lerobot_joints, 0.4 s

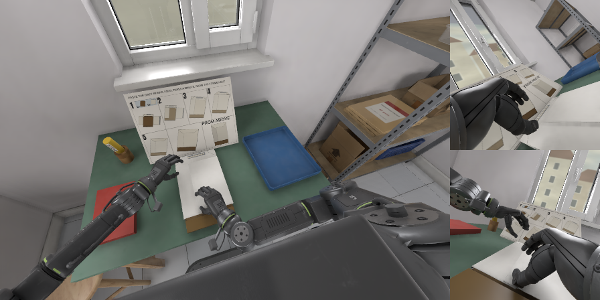R joints 26 37 -97 117 120 64 -58, 347 9 42, 49 51 -71, 81 2 58, 38, tips 13 15 102, 18 65 105, 3 66 105, -10 66 102, -23 68 92. L joints 17 43 -52 101 -4 4 50, 490 62 76, 43 -57 -70, -53 47 -70, 40, tips 13 -13 104, 18 -65 105, 3 -66 105, -11 -66 102, -23 -68 92. Torso joints 731. Base. Camera 123 -20 632, 57 -17 -80, -28 -96 0
{"right_j1.pos": 25.5, "right_j2.pos": 37.4, "right_j3.pos": -96.9, "right_j4.pos": 116.7, "right_j5.pos": 119.7, "right_j6.pos": 63.8, "right_j7.pos": -57.8, "right_grip.pos": 48, "right_thumb_x.pos": 13.2, "right_thumb_y.pos": 14.7, "right_thumb_z.pos": 101.8, "right_index_x.pos": 17.6, "right_index_y.pos": 65.4, "right_index_z.pos": 105.2, "right_middle_x.pos": 3.3, "right_middle_y.pos": 65.8, "right_middle_z.pos": 104.8, "right_ring_x.pos": -10.5, "right_ring_y.pos": 66.3, "right_ring_z.pos": 102.3, "right_little_x.pos": -22.8, "right_little_y.pos": 67.9, "right_little_z.pos": 91.9, "left_j1.pos": 17.4, "left_j2.pos": 43.1, "left_j3.pos": -52.0, "left_j4.pos": 101.5, "left_j5.pos": -4.3, "left_j6.pos": 3.7, "left_j7.pos": 50.2, "left_grip.pos": 49, "left_thumb_x.pos": 12.8, "left_thumb_y.pos": -13.2, "left_thumb_z.pos": 104.3, "left_index_x.pos": 17.9, "left_index_y.pos": -65.2, "left_index_z.pos": 105.2, "left_middle_x.pos": 3.1, "left_middle_y.pos": -65.7, "left_middle_z.pos": 105.2, "left_ring_x.pos": -10.5, "left_ring_y.pos": -66.2, "left_ring_z.pos": 102.0, "left_little_x.pos": -22.9, "left_little_y.pos": -67.8, "left_little_z.pos": 92.2, "t1.pos": 730.7, "forward.pos": 0.0, "left.pos": 0.0, "turn_left.pos": 0.0}

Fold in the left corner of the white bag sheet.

{"right_j1.pos": 25.3, "right_j2.pos": 37.4, "right_j3.pos": -97.1, "right_j4.pos": 116.3, "right_j5.pos": 119.3, "right_j6.pos": 63.8, "right_j7.pos": -57.6, "right_grip.pos": 62, "right_thumb_x.pos": 9.3, "right_thumb_y.pos": 3.2, "right_thumb_z.pos": 100.9, "right_index_x.pos": 17.6, "right_index_y.pos": 65.8, "right_index_z.pos": 105.1, "right_middle_x.pos": 3.3, "right_middle_y.pos": 66.0, "right_middle_z.pos": 104.8, "right_ring_x.pos": -10.5, "right_ring_y.pos": 66.2, "right_ring_z.pos": 102.3, "right_little_x.pos": -22.8, "right_little_y.pos": 67.9, "right_little_z.pos": 91.9, "left_j1.pos": 37.4, "left_j2.pos": 44.7, "left_j3.pos": -68.5, "left_j4.pos": 87.1, "left_j5.pos": -10.8, "left_j6.pos": 21.6, "left_j7.pos": 54.4, "left_grip.pos": 49, "left_thumb_x.pos": 12.4, "left_thumb_y.pos": -13.5, "left_thumb_z.pos": 104.2, "left_index_x.pos": 17.9, "left_index_y.pos": -65.4, "left_index_z.pos": 105.2, "left_middle_x.pos": 3.1, "left_middle_y.pos": -65.0, "left_middle_z.pos": 105.2, "left_ring_x.pos": -10.5, "left_ring_y.pos": -66.1, "left_ring_z.pos": 102.0, "left_little_x.pos": -22.9, "left_little_y.pos": -67.6, "left_little_z.pos": 92.2, "t1.pos": 730.0, "forward.pos": 0.0, "left.pos": 0.0, "turn_left.pos": 0.0}
